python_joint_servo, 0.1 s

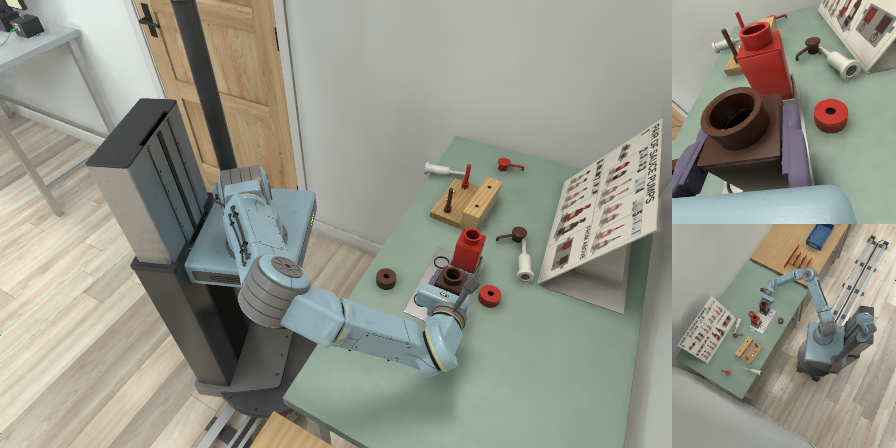R joints 68 72 55 91 14 70 36, 585 -156 113, 36 92 -13, 93 -36 -1, 55. Torso joints 568. Base. Camera 434 -776 925, -14 68 -72, 99 15 -4
arm.servo_j([1.183, 1.250, 0.954, 1.591, 0.252, 1.215, 0.635])
arm.gripper.move(0.055)
torso.move(0.568)
base.move(0.000, 0.000, 0.000)

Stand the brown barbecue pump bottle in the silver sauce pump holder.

arm.servo_j([1.181, 1.248, 0.954, 1.589, 0.251, 1.207, 0.628])
arm.gripper.move(0.045)
